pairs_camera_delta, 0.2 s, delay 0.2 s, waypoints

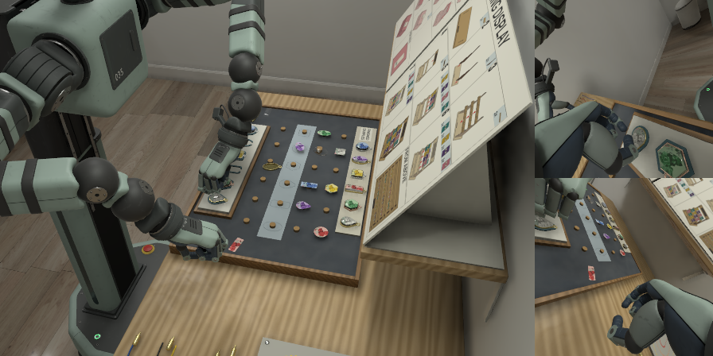R -116 149 938, 3 76 65, 99 -12 10, 8, tips 15 25 91, 15 54 91, 5 36 62, -8 34 56. L -113 27 1114, 3 76 65, 64 -51 57, 2, tips 15 -29 90, 15 -50 91, 6 -36 59, -8 -33 54. Base. Camera 805, -3 -76 -65

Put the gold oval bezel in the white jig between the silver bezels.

R: position x=+0 y=+0 z=+0 rotation rx=+0.0 ry=+0.4 rz=+0.3 grip=-1 thumb thumb_x=+0 thumb_y=+0 thumb_z=+0 index index_x=+0 index_y=+0 index_z=+0 middle middle_x=+0 middle_y=-1 middle_z=-1 ring ring_x=+0 ring_y=+0 ring_z=+0 | L: position x=-1 y=-3 z=-3 rotation rx=+0.1 ry=+0.0 rz=-0.1 grip=+4 thumb thumb_x=+0 thumb_y=+3 thumb_z=+1 index index_x=-1 index_y=-4 index_z=+1 middle middle_x=+0 middle_y=+0 middle_z=+3 ring ring_x=+0 ring_y=+0 ring_z=+2 | base forward=+0 left=+0 turn_left=+0.0
